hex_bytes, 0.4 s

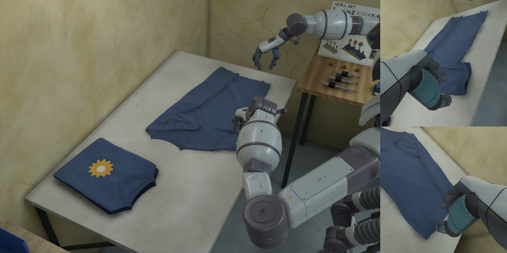R 373 1059 1672, -1 100 1, -100 -1 9, 35, tips 22 31 153, 30 86 154, 6 86 154. L 217 1072 1172, -1 100 1, 41 1 -91, 37, tips 21 -29 153, 30 -87 155, 6 -86 155. Base. Camera 1989, -1 66 75, 100 1 0

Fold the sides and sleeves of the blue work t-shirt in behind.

8006D99938077FD7D5B478008008008008008008008008009157B29277FC8066EFB07800800800800800800800800800800800800
